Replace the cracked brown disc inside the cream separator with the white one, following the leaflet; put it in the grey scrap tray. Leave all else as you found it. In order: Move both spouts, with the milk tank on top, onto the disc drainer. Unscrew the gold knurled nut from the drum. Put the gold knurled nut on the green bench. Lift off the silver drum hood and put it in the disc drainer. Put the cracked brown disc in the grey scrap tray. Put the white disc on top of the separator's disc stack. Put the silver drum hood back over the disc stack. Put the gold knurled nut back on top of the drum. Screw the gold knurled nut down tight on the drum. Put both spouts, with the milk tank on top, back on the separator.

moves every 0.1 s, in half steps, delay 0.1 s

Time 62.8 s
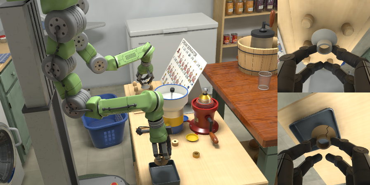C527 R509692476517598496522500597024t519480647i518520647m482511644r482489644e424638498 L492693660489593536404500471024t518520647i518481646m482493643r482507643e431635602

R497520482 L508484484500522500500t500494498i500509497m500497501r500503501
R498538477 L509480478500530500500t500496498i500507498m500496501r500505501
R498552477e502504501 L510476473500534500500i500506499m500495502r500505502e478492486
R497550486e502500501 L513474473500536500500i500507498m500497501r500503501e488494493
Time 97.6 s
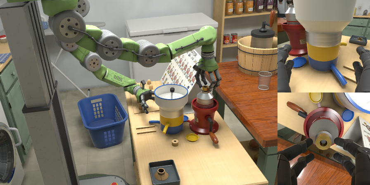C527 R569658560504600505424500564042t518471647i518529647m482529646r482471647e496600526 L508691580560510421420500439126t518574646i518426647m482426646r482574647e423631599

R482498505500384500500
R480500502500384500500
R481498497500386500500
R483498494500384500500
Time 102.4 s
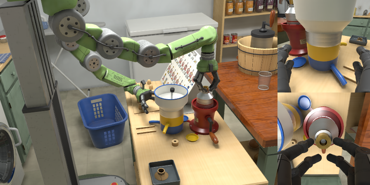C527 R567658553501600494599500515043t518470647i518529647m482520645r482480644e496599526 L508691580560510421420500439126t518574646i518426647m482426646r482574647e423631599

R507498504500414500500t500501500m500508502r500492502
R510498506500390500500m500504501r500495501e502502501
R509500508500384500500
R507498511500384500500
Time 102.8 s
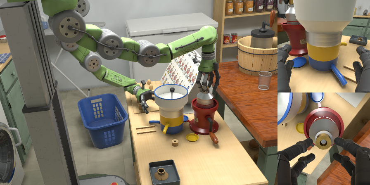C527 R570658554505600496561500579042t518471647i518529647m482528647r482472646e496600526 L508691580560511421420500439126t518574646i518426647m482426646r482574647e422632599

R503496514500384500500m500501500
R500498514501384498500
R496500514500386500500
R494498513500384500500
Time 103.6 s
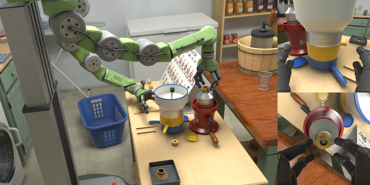C527 R569658561503600505416500554042t518471647i518529647m482529647r482471646e496598526 L508691580560510421420500439126t518574646i518426647m482426646r482574647e423632599

R480498502500386500500
R482498498500384500500
R482498495500384500500
R482498491500384500500
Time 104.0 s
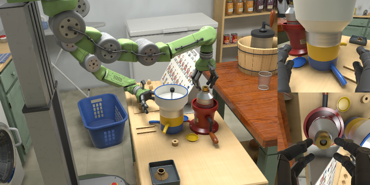C527 R565658561498600506405500469042t518471647i518529647m482529647r482471646e495598526 L508691580560510421420500439126t518574646i518426647m482426646r482574647e423632599

R484498488500384500500
R489498484500384500500
R492498483500384500500
R495498482500384500500
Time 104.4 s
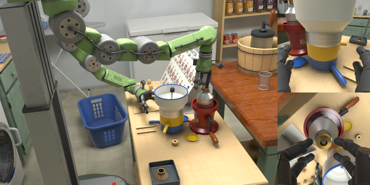C527 R563658558494600502475500403042t518471647i518529647m482529647r482471646e495595526 L508691580560510421420500439126t518574646i518426647m482426646r482574647e423632599

R497498482500384500500t500502500i500498500m500498500r500501500
R499498483500384500500t500508500i500492500m500492500r500507500e504490500
R504498483500388500500t500509500i500491500r500508500 Le505496503
R503498488500424500500t500508498i500488497m500488497r500512498
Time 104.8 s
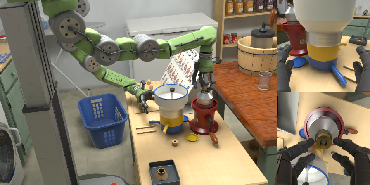C527 R563658555494600497549500413033t518476647i518525647m482524647r482475646e495593526 L508691580560510421420500439126t518574646i518426647m482426646r482574647e423632599

R500498496500470500500t500520492i500471488m500472488r500528489
Rt500531484i500457475m500459476r500540476
Rt500532483i500456473m500466478r500534478
R497496498500504500500t500531485i500458476m500476486r500524486
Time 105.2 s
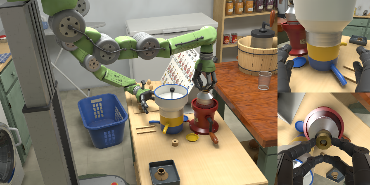C527 R563658554495600495569500427024t518480646i518520646m482504640r482495640e495592526 L508691580560510421420500439126t518574646i518426647m482426646r482574647e423631599

R493496503500540500500t500528487i500462480m500480489r500521489
R492498509501586498500t500526488i500463481m500482490r500519490
R491498514501610498500t500524489i500465483m500484491r500517491
R493496515500616500500t501523491i500467485m500485493r500516492
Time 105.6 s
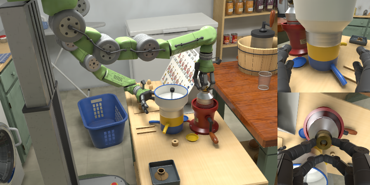C527 R562658556494600498532500405024t518480646i518521646m482504640r482494641e495593526 L508691580560510421420500439126t518574646i518426647m482426646r482574647e423631599

R498498515500618500500t501522491i500468486m500486493r500514493
R503498514500616500500t500521491i500469486m500487493r500513493
R506498513500616500500t500520492i500471487m500489494r500512494
R508498510500616500500t500518493i500472488m500490495r500510495
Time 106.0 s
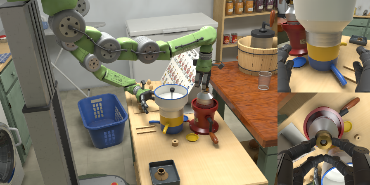C527 R563658559494600503446500416025t518480646i518521646m482505641r482494641e495596526 L508691580560510421420500439126t518574646i518426647m482426646r482574647e423631599

R510498506501616498500i500473489m500491496
R511498505501616498500t500517493i500474489m500492496r500509496
R513498501500616500500t500517494i500475490r500508496
R514498497500616500500m500493497
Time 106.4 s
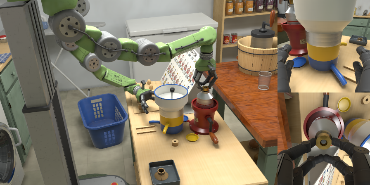C527 R567658561500600507400500499025t518480646i518521646m482505641r482494642e496598526 L508691580560510421420500439126t518574646i518426647m482426646r482574647e423631599

R513498494500616500500i500476491
R513498491500616500500t500516494i500477491m500494497r500507497
R510498488500616500500r500506497
R507498485500616500500t500515495i500478492m500495498r500505498
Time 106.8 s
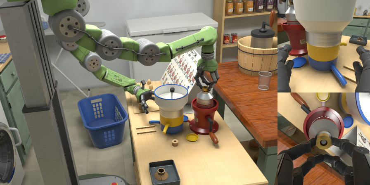C527 R570658560504600505428500569025t518480646i518521646m482505642r482494642e496598526 L508691580560510421420500439126t518574646i518426647m482426646r482574647e423631599

R504498483498616499500t500514495i500479492m500496498
R501498484498618499500r500504498
R496498483500618500500i500480493m500497499
R493498481500616500500t500513495i500481493
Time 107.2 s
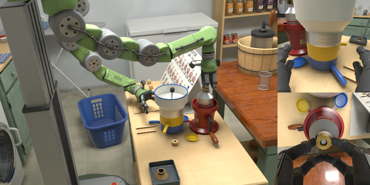C527 R571658557506600499509500600025t518479647i518521646m482506642r482493642e496599526 L508691580560510421420500439126t518574646i518426647m482426646r482574647e423631599

R489498484500616500500r500503498
R487498487500616500500t500511496i500484495m500497499r500503499
R486498489500616500500t500505498i500493498m500499499r500501499
R482498491500612500500t501500500i500501500m500501500r500500501
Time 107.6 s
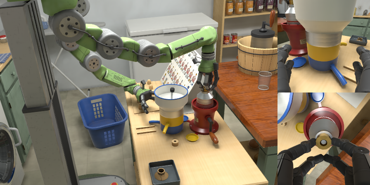C527 R569658554503600495583500556026t518479647i518521646m482506642r482493642e496599526 L508691580560510421420500439126t518574646i518426647m482426646r482574647e423631599

R487498494500576500500t500499500i500501500r500499500
R495498497500530500500t500499500i500502500m500502500r500498500
R497498498t500498500i500502500m500502500r500498500
Rt500496500i500504500m500506501r500495501
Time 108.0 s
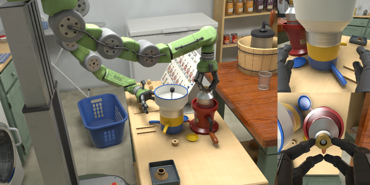C527 R567658553500600494599500514031t518476647i518524647m482508642r482491642e496600526 L508691580560510421420500439126t518574646i518426647m482426646r482574647e423631599

Rt500492500i500507500m500516503r500485503
Rt500495500i500504500m500517504r500484503
Rt500498500m500514503r500487503
R498498499500492500500r500492502 L498500496
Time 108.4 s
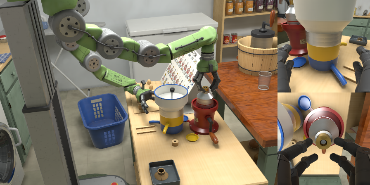C527 R567658553500600494599500514043t518470647i518529647m482523645r482477645e496600526 L508691580560510421420500439126t518574646i518426647m482426646r482574647e423631599

R504498500500452500500m500504501r500496501 L503506488500496500500
R510498504500408500500 L509512475500490500500
R510498506501386498500r500499500 L518520457500482500500
R508498510501384498500m500501500r500499500e500506500 L525526442500476500500
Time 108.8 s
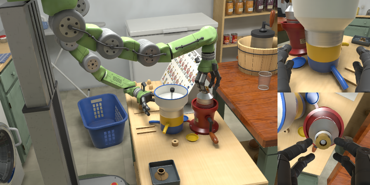C527 R569658554503600494582501558042t518470647i518529647m482528647r482472647e496599526 L510693576564510424424500435126t518574646i518426647m482426646r482574647e422632598

R505498510500384500500e502504501 L525526445500478500500e490510489
R504498512500384500500 L524526454500482500500e507506497
R500498514500384500500 L529524462500486500500
R498500515500384500500 L530522467502488501500
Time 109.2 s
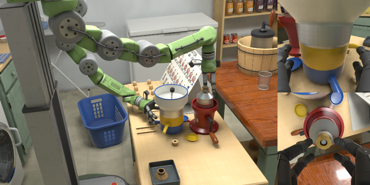C527 R571658557506600500495500600042t518470647i518529647m482529647r482471647e496600526 L517700564575510435435500424126t518574646i518426647m482426646r482574647e421634596

R493500515500384500500 L527516472502492501500
R490498512500386500500 L518512478500496500500
R485498509502384501500 L510506488
R481498507502384501500 L500500496500498500500t500496500i500503500m500503500r500497500
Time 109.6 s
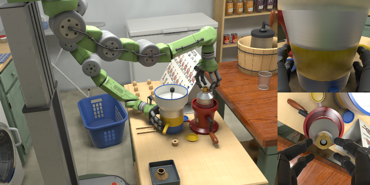C527 R570659560504600504427500568042t518470647i518529647m482529647r482471647e496599527 L522703560578510438438500422126t518574646i518426647m482426646r482574647e425636596

R481498504500384500500 L498498499t500491500i500508500m500509500r500491500
R482496503501384498500 Lt500488500i500511500m500512500r500489500
R482498498500384500500 Lm500507500
R481500493500384500500 Lt500491503i500515504m500516504r500485504
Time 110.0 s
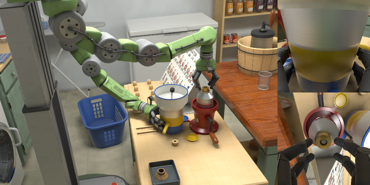C527 R565659561498600506403500475042t518470647i518529647m482529647r482471647e495598526 L522703560578510439438500421116t518566646i518433646m482434646r482566646e425636595

R483498489500384500500 Lt500475504i500540503m500541503r500460503
R484498488500386500500 Lt500459502i500563496m500563496r500438496
R488498485500384500500 Lt500458500i500563494m500563494r500437494
R492498483500384500500 Lr500437494
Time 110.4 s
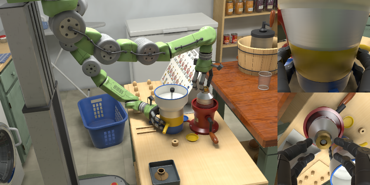C527 R562659559494600503458500409042t518470647i518529647m482529647r482471647e495597526 L522703560578510439439500421113t518565648i518436648m482436647r482565648e425636595

R496498481500384500500 Lt500458500
R497498482500384500500t500504500i500497500m500497500r500503500
R501498484500384500500t500509500i500491500m500491500r500509500
R504498486500392500500t500504499i500494499m500495499r500505499
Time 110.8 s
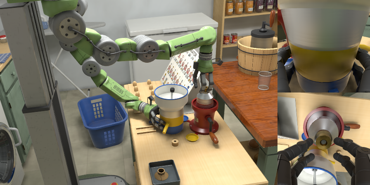C527 R563659555494600497544500410035t518475647i518526647m482526647r482474647e495594526 L522703560578510439439500421113t518565648i518436648m482436647r482565648e425636595

R504498490500434500500t500516494i500478492m500478492r500522492
R500498496500478500500t500505500i500499500m500497500r500503500
Rt500498501m500499502r500501502
Rt500510496i500483494m500491497r500509497
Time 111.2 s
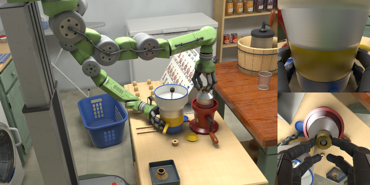C527 R563659554495600496568500427029t518478647i518523647m482516645r482484645e495592526 L522703560578510439439500421113t518565648i518436648m482436647r482565648e425636595

Rt500524489i500463482m500470484r500530484
Rt500530484i500457474m500464476r500536476
R494496501500526500500t500526487i500461478m500478486r500522486
R490496508500574500500t500527488i500462480m500479488r500521488
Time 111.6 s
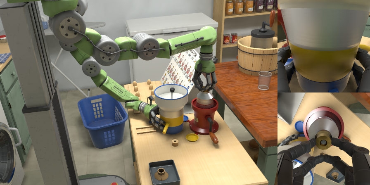C527 R563659554495600496566500425024t518480645i518520646m482505640r482495640e495592526 L522703560578510439439500421113t518565648i518436648m482436647r482565648e425636595

R491496514500606500500t500525489i500463482m500480490r500520490
R493496515500616500500i500464482m500481490r500519490
R498498515501618498500t501523490i500465483m500482490r500518490
R500498514501616498500t501522491i500467484m500484491r500516491
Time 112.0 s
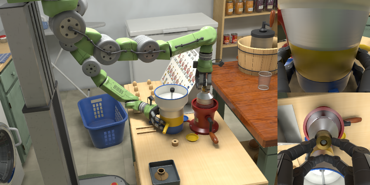C527 R562659557493600500494500400024t518480646i518521646m482505641r482495641e495595526 L522703560578510439439500421113t518565648i518436648m482436647r482565648e425636595

R504496512500616500500t501520492i500469486m500486493r500514493
R509498513500616500500t500519492i500470487m500487493r500513493
R511498509500618500500t500519493i500472488m500488494r500512494
R513496506500618500500t500518493m500489494r500511494
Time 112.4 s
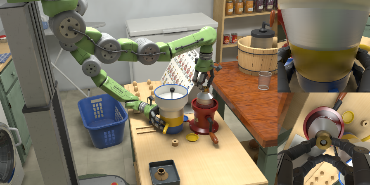C527 R564659561497600506412500452025t519480646i518521646m482505642r482495642e496598526 L522703560578510439439500421113t518565648i518436648m482436647r482565648e425636595

R513498501500616500500i500473489m500489495r500511495
R513498499499616497500t500517493i500474489m500490495r500510495
R513498494498618499500t500517494i500475490
R513498491500618500500t500516494m500491496r500509496
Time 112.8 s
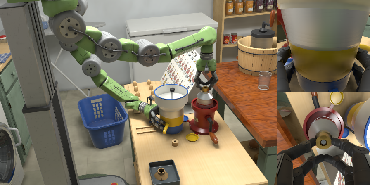C527 R568659561502600506408500538025t519480646i518521646m482506642r482494642e496599526 L522703560578510439439500421113t518565648i518436648m482436647r482565648e425636595

R510498488500616500500
R507498485500616500500i500476490m500492496r500508496
R505498484500616500500
R501498484500618500500
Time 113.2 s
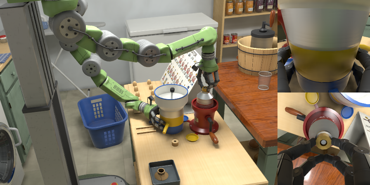C527 R571659558506600502471500596025t519479646i518521646m482506642r482494642e496599526 L522703560578510439439500421113t518565648i518436648m482436647r482565648e425636595

R497496482498618499500i500477491
R495498482498616499500t500515494m500493496r500507496
R491498485500612500500
R487496487500604500500t500515495
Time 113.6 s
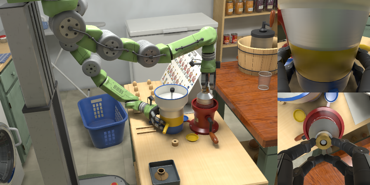C527 R570659555506600497547500588025t519479646i518521646m482506642r482494642e496600526 L522703560578510439439500421113t518565648i518436648m482436647r482565648e425636595

R488498490500590500500t500516494i501476490m500492496r500509496
R488498493500576500500t500517494i501475490m500491496
R490498494500562500500
R490498496500546500500
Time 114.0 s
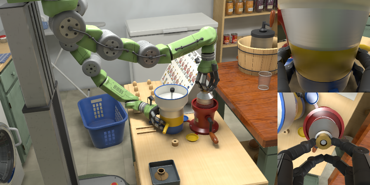C527 R568659553502600494591500542025t518479646i518521646m482506642r482494642e496600526 L522703560578510439439500421113t518565648i518436648m482436647r482565648e425636595

R493498496500530500500
R495498497500514500500t501516494i501477491m500492496r500508496
hold
Rt501515494i500478491m500493497r500507497
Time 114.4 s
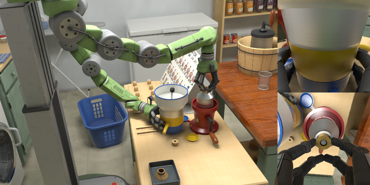C527 R568659553501600493597500525026t518479646i518521646m482506642r482494642e496600526 L522703560578510439439500421113t518565648i518436648m482436647r482565648e425636595

hold
Rt500508498i500489497m500497499r500503499 L498494499
Rt500500501i500499500m500499500r500501500 L498484499
Rt500499500i500501500m500501500r500499500 L499464497
Rt500499500i500502500m500501500r500499500 L501442498t501459500r500436494
Rt500499499i500502500m500502500r500498500 L498428499
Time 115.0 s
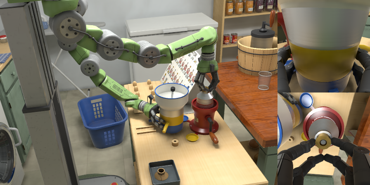C527 R568659553501600493597501525029t517477647i518522647m482507643r482493643e496600526 L522698560578511439438500421113t518565648i518436648m482436647r482565648e420634595

Rt500498500i500502500m500503500r500497500 L497420501
R496490500t501495500i500505500m500512502r500488502 L498418499
R497476501t501497500i500504500m500514503r500486503 L500418500
R498462496499494497500t501500500i500502500m500513503r500487503e503494502 L498430499e481472500
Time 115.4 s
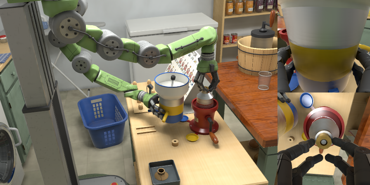C527 R567658553501600493597501525035t517474647i518525647m482512643r482489643e496600526 L522684560578511439439500421113t518565648i518436648m482436647r482565648e412629595

R496450488499482494500i500499500m500508502r500492502e497508498 L498450499
R495450471498464492500t500501500r500495501e489524488 L498470499
R494454446495448490500m500502501
R492460426494432487500
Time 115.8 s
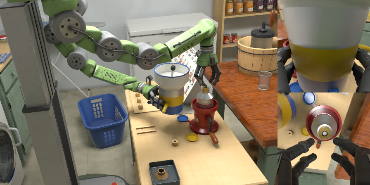C527 R568649550506600493592497539036t518474647i518527647m482524646r482476646e494603525 L522673560578511439438500421113t518565648i518436648m482436647r482565648e408624594

R493464415492416483500m500501500
R492466408491406480500
R492466405491404480500
R493466406488404481500
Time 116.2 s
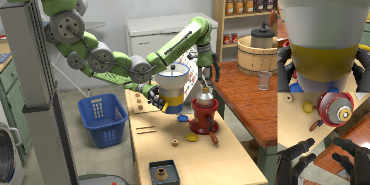C527 R567640530525597499545490589036t518474647i518526647m482525646r482475646e484616511 L522673560578511439438500421113t518565648i518436648m482436647r482565648e408624594

R495468407490404479500 L498496499
R495468411491408480500
R495470419492416483500
R496476436492432486500
